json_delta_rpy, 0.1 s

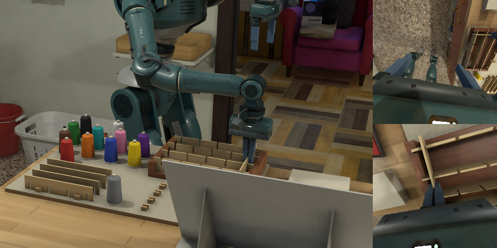R 523 -376 69, 0 0 -100, -98 -21 0, 3. L 410 -75 323, 0 0 -100, 0 -100 0, 110. Base. Camera 1154 -1819 772, -47 81 -36, 86 51 3

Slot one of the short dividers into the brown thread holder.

{"right": {"position": {"x": 0.0, "y": -0.1, "z": -3.3}, "grip": 0.00}}
